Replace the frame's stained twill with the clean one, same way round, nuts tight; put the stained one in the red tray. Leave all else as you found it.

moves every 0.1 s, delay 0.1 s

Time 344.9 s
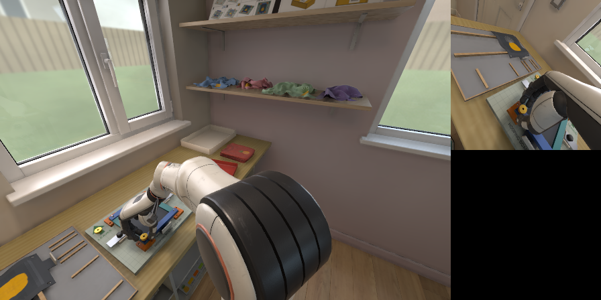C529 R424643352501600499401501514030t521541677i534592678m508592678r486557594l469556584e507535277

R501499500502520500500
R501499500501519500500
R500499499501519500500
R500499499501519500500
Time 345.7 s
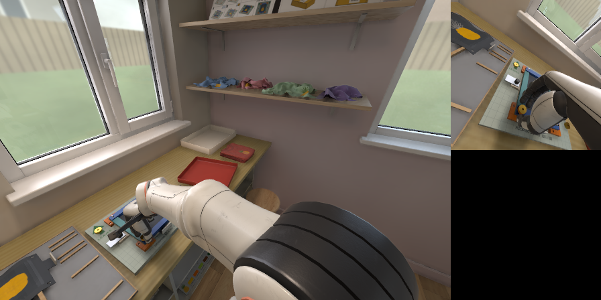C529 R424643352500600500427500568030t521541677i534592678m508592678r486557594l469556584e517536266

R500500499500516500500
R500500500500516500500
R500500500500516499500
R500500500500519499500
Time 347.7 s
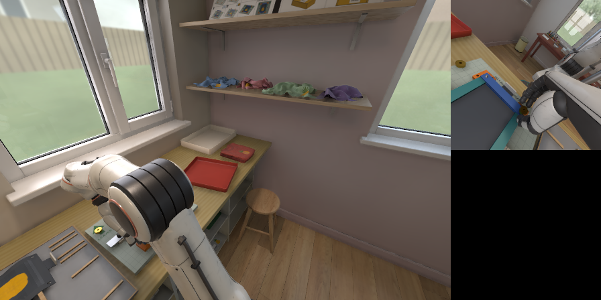C529 R424643352501600502592500462030t521541677i534592678m508592678r486557594l469556584e471547301

R501500499498526501500
R501499499498508501500
R500499499
hold
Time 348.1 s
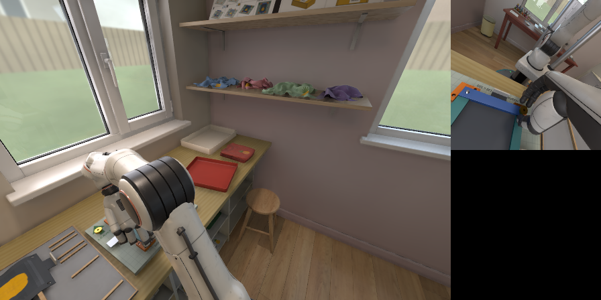C529 R424643352501600500574500433030t521541677i534592678m508592678r486557594l469556584e471549307

R500500499t500504500i500497500m500496500
R500499498t500505500i500492500m500495500
R500499497t500505500i500496500m500494500
R500499498t500505500i500496500m500494500
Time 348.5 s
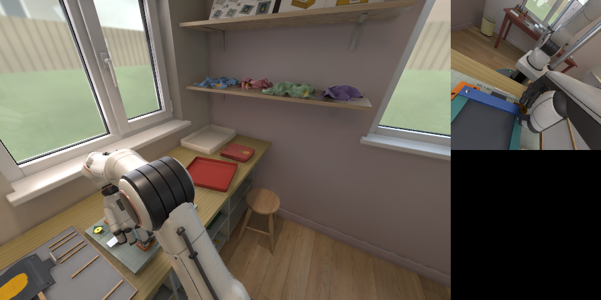C529 R424643351500600500575500434021t521544677i534586678m508587678r486557594l469556584e471549307

R500500499500494500500t500502499i499500500m500499499
R501500499500473500500t501508497i499496499m500498498r500501497l501500498
R501499499500454501500t501514496i498493498m500495497r500500496l501501496
R501498499500447500500t501516495i499492497m500494497r500500496
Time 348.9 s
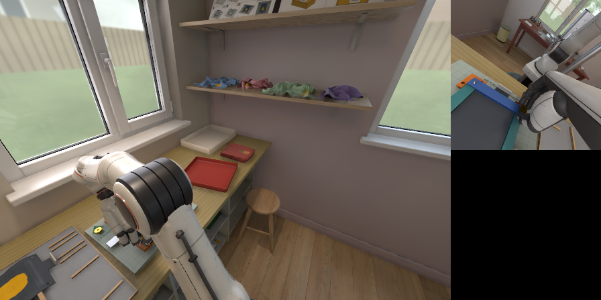C529 R424644351500600500590500456018t522546676i533586678m508585677r486557592l470556583e470549305

R501498499500446500500m500494498r500500496l501501496
R500498499501446500500t500515496i499492498m500494498r500500496l501501497
R501498499501446500500r500500496l501501497
R501498500501446500500r500501496l500501497
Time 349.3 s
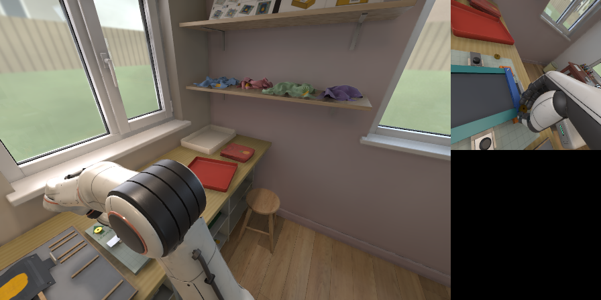C529 R423643351500600499594500535016t522548676i534586678m509585677r486557587l470557578e477542293

R501498499501445500500
R501498499501446501500r499501496l500501497
R501498499500447501500
R501498499500449501500t499515495r499501497l500501497
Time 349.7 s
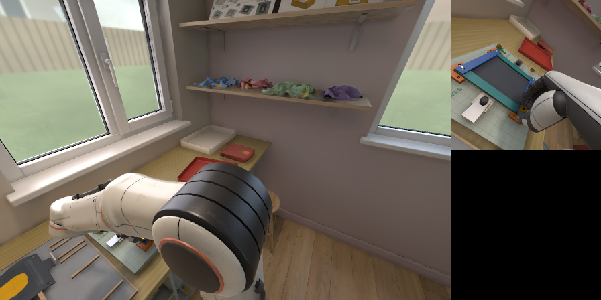C529 R423643352501600499537500593016t522548676i534585678m509585677r486558583l470558575e497536281

R501498499501453501500
R501498499501462502500i498491497m500493497r500502498
R501499499500472502500
R501499499500477502500
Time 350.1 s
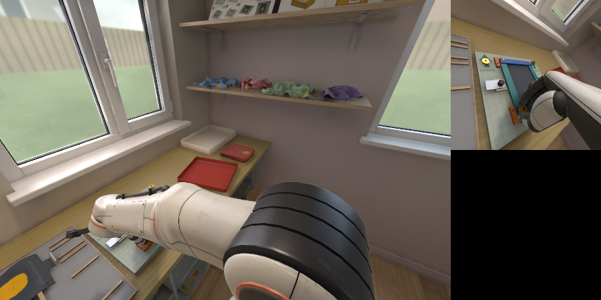C529 R423644351501600500470501595016t521548676i533585678m509585678r486560580l469559572e516536270

R500498499500477502500
R500498500500479501500
R501498501500482501500
R501498500500484501500
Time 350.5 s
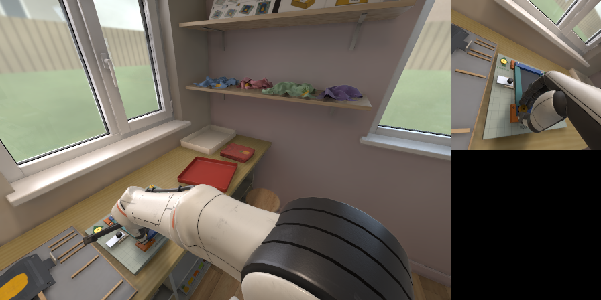C529 R423643351501600500441500581016t521548676i533585678m509585677r486560580l469559572e518536267

R501499500500484501500
R501499501500485501500
R501498501499485501500
R500499501499484500500
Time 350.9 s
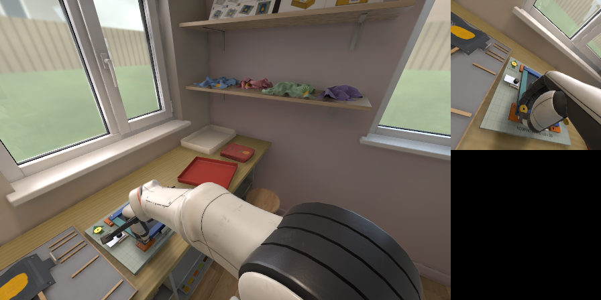C529 R423643351500600500424500565016t521548676i533585678m509585677r486560580l469559572e516536266

R500499500500483500500
R501498500500482500500
R501499500499482501500t501514496r500501499
R500499500499481501500
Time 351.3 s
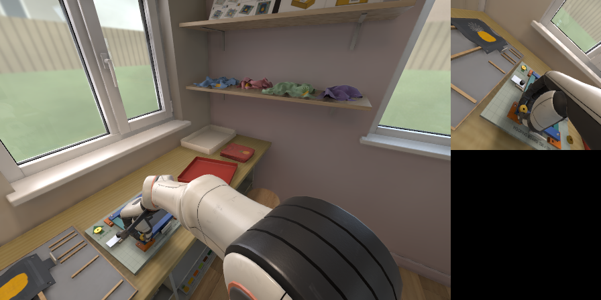C529 R423643351500600500409500542016t521548676i533585678m509585677r486560580l469559572e513536269

R500499500500481500500
R500499500500480500500
R501499500499474500500
R501499500499468500500
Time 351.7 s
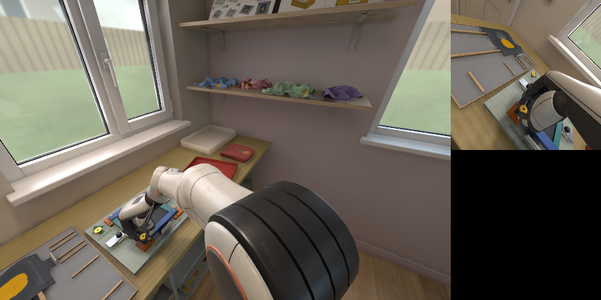C529 R423643351500600501400500510016t521547676i533585678m509585677r486561579l469559572e508535275

R500499500499465500500
R501499500499458500500
R501500500499452500500
R500500500499449499500
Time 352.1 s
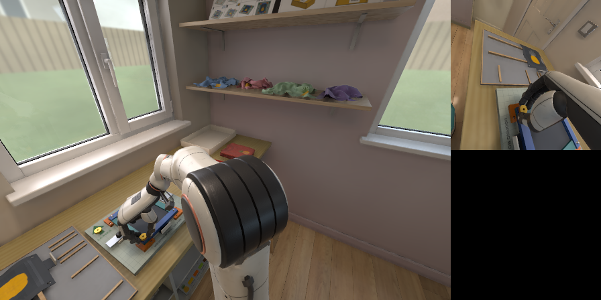C529 R423643351499600501409500458016t521547676i533585678m509585677r486561579l469559572e501536287

R500500500499448498500
R500500500498465498500
R501500499498487498500
R501499499499497499500
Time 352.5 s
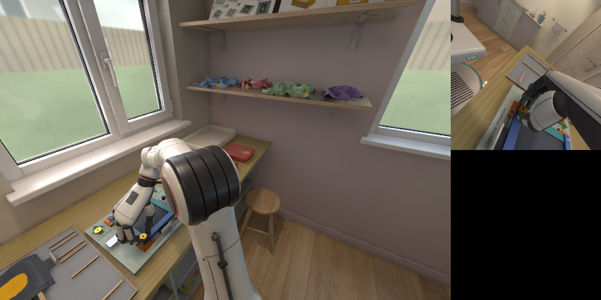C529 R423643351499600500450500414016t521547676i533585678m509584677r486561579l469559572e490541302

R501499499
Ri499492497m499495498
Rt501513496i499493497
Rt500505498i500497499m500498499
Rt500499500i500501500m501500500
Rt500499500i500501500m501501500
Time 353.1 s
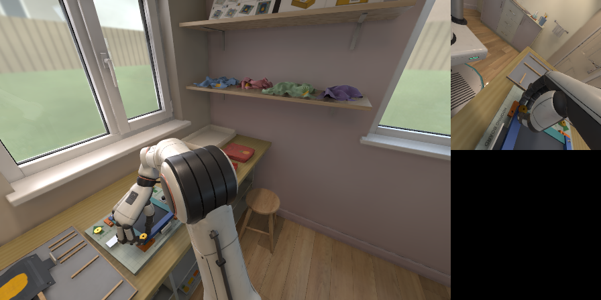C529 R423643351500600500450500413019t521545676i534585678m509585677r486561579l469559572e489542304

Rt500499500i499502500m500502500
Rt500499500i499503500m500503500
Rt500496500i500505500m500505500r500500501l500500501
Rt500496500m500505500r500496504l500499502
Rt500497500i501503500r500497509l501497507
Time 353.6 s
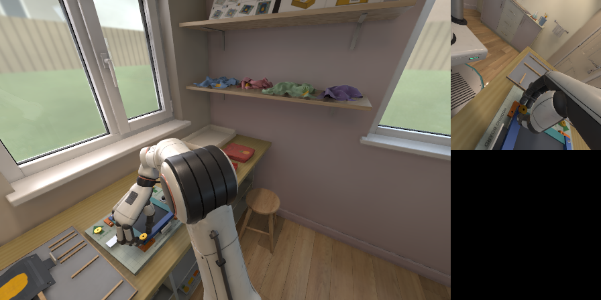C529 R423643351500600500450500413028t521541676i533590678m509590677r486559581l469559573e489542304

Rr500498507l501498505
Rl501498508
Rr500500503l501499506
R501499499500501500500r500500503
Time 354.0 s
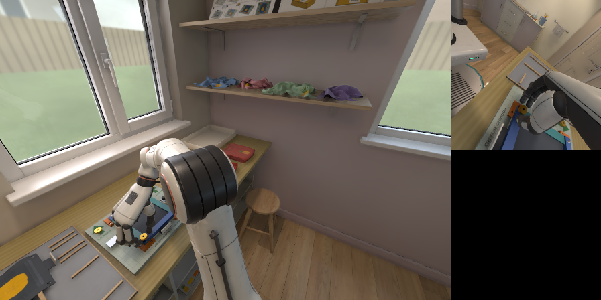C529 R423643351500600500450500413030t521540676i534591678m509592677r486557588l470556582e489542304

R501499499500518500500r500500503
R501499500500540500500r500500503l500500501
R502498500501551500500r500500503
R502497499501552501500
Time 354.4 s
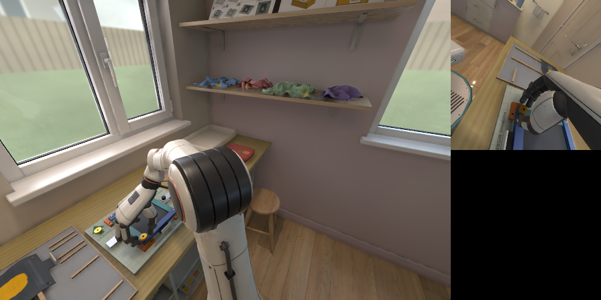C529 R423643351501600499421500439030t521540676i534591678m509592677r486557592l470555584e493539298

R501497499501547501500
R501498499502541501500
R501499499502537501500
R501498499502530501500
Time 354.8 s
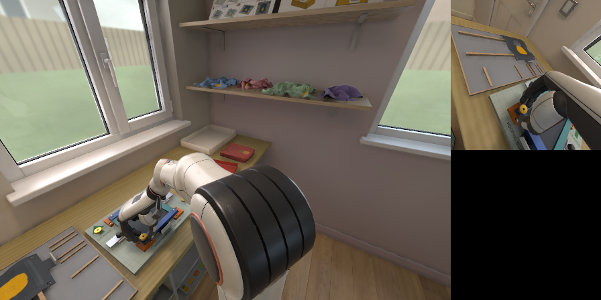C529 R423643351501600499400501509030t521540676i534591678m509592677r486557593l470555584e507535276

R500498500502523501500
R500499500502520501500
R500499499501519500500
R501499499501519500500
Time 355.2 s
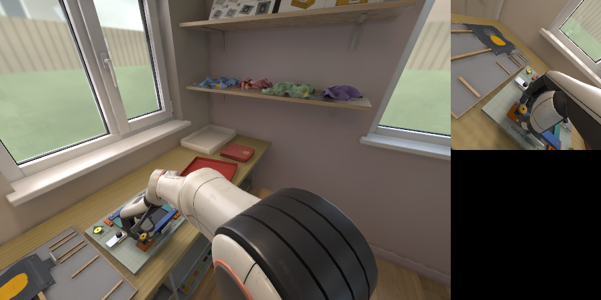C529 R423643351500600499409500542030t521540676i534591678m509592677r486557593l470555584e513536269

R500499500501519500500
R500499500501517500500
R500499499501515500500
R500499499501515500500
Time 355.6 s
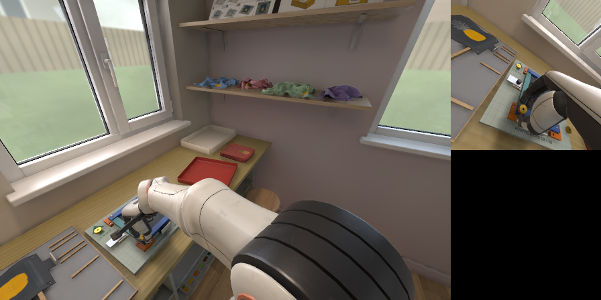C529 R423643351500600500423500564030t521540676i534591678m509592677r486557593l470555584e516536266

R500499500500516500500
R500500500500516500500
R500500500500516499500
R500500499500516499500
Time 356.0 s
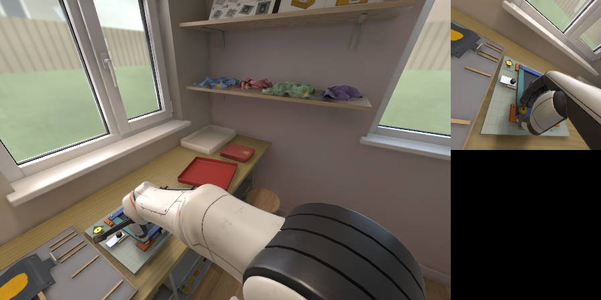C529 R423643351500600500439500579030t521540676i534591678m509592677r486557593l470555584e518536266

R500500500500519500500
R500500500500522500500
R500500500500523499500
R500500500501523499500
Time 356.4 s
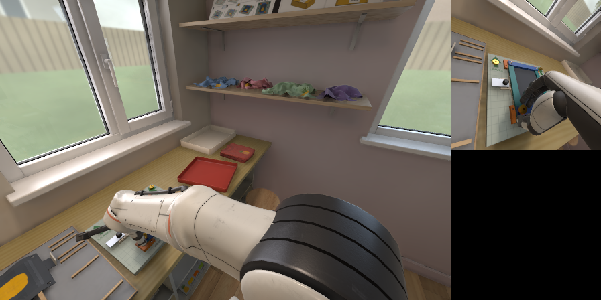C529 R423643351499600500465500594030t521540676i534591678m509592677r486557593l470555584e518536268

R500500500500530499500
R501500500500540499500
R500500501500548499500
R500501500499552499500
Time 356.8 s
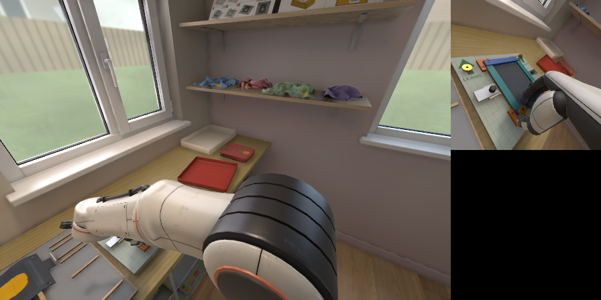C529 R423642352499600501526499597030t521540676i534591678m509592677r486557593l470555584e505535277

R500502500499554499500
R500502500499554498500
R501502499498554499500
R501502499498554499500
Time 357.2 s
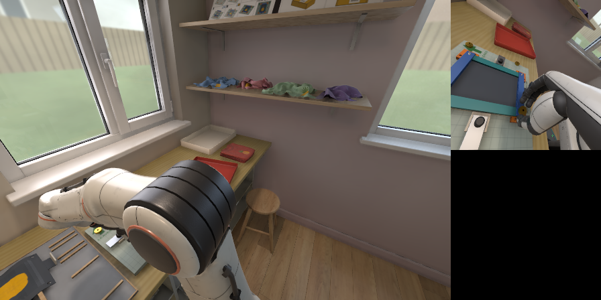C529 R423643352499600502583499556030t521540676i534591678m509592677r486557594l470555584e487538285

R501501499498554499500
R500501499498553500500
R501501499498554501500
R501501500498555501500
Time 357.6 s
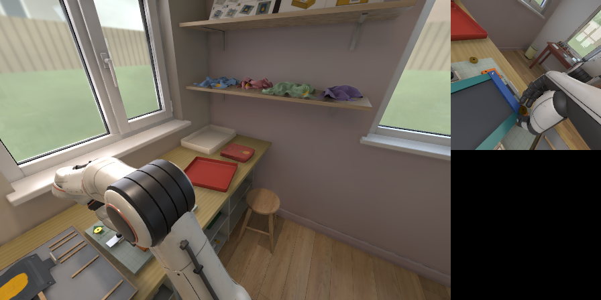C529 R424643352501600502595500468030t521540676i534591678m509592677r486557594l470555584e471547301

R501500500498544501500
R501500499498522501500
hold
R500499499499500501500
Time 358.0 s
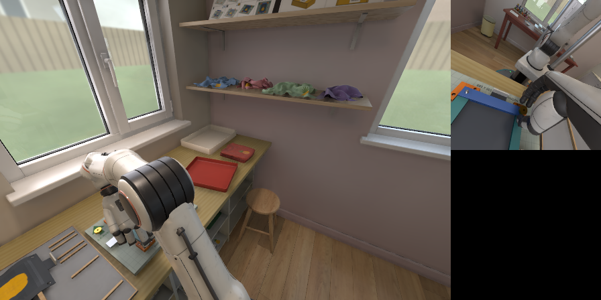C529 R424643351501600500574499433030t521540676i534591678m509592677r486557594l470555584e471549307

hold
hold
Rt500505500i500497500m500496500
Rt500510500i500491500m500491500
